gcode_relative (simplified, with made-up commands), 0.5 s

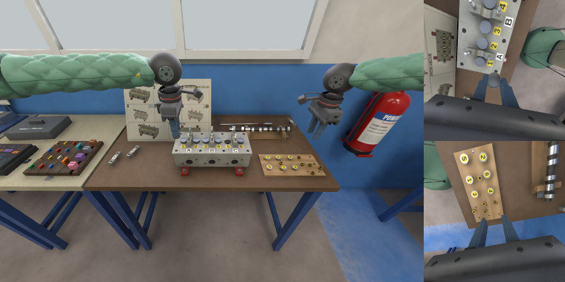R 654 -393 152, 0 0 -100, 100 3 0, 32. L 620 126 189, 0 0 -100, -100 0 0, 27. Base. Head 0 39. Camera 147 -1 532, 77 0 -64, 0 -100 0

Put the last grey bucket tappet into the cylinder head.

T1 G91 G1 X-0.2 Y-0.3 Z0.0
T2 G91 G1 X26.2 Y-112.8 Z5.5 A0.0 B0.0 C0.0 S0.0
